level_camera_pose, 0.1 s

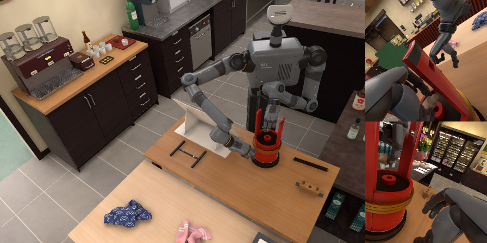R 207 1209 998, 28 94 19, 83 -14 -53, 48, tips 17 14 123, 26 79 124, 6 79 124, -13 41 67. L 334 1127 1097, -2 100 -9, 32 10 94, 9, tips 16 -28 123, 25 -62 125, 6 -44 63, -13 -42 57. Base. Camera 1361, -8 68 73, 99 12 0
R552802500528594519583486447048t500500500i500500500m500500500r500500500 L583782524498600491532510594009t500500500i500500500m500500500r500500500 B500500500

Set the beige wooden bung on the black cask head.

R552802499528594519583486447048 L583781522496600495545506589000t502489498i499511496r500501500
